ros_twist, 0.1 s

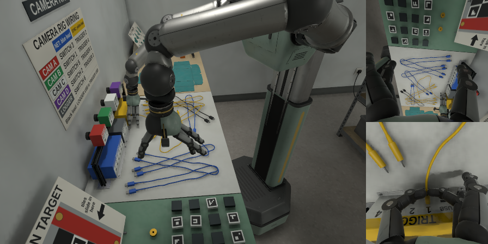R 648 -378 30, 11 1 -99, 31 95 5, 1, tips 0 -10 129, 23 78 145, 0 8 131, -23 78 145. L 644 281 335, 1 0 -100, 94 -33 1, 126, tips 0 76 145, 23 -102 129, 0 -74 147, -23 -102 129. Base. Camera 748 715 791, -27 -74 -62, -92 38 -5

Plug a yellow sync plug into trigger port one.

right_twist: {linear: {x: 0.000, y: 0.000, z: 0.000}, angular: {x: 0.00, y: 0.00, z: 0.00}}
right_gripper: {position: 0.000}
right_thumb: {thumb_x: 0.000, thumb_y: 0.000, thumb_z: 0.000}
right_index: {index_x: 0.000, index_y: 0.000, index_z: 0.000}
right_middle: {middle_x: 0.000, middle_y: 0.000, middle_z: 0.000}
right_ring: {ring_x: 0.000, ring_y: 0.000, ring_z: 0.000}
left_twist: {linear: {x: 0.000, y: 0.000, z: 0.000}, angular: {x: 0.00, y: 0.00, z: 0.00}}
left_gripper: {position: 0.126}
left_thumb: {thumb_x: 0.000, thumb_y: 0.000, thumb_z: 0.000}
left_index: {index_x: 0.000, index_y: 0.000, index_z: 0.000}
left_middle: {middle_x: 0.000, middle_y: 0.000, middle_z: 0.000}
left_ring: {ring_x: 0.000, ring_y: 0.000, ring_z: 0.000}
cmd_vel: {linear: {x: 0.000, y: 0.000}, angular: {z: 0.00}}
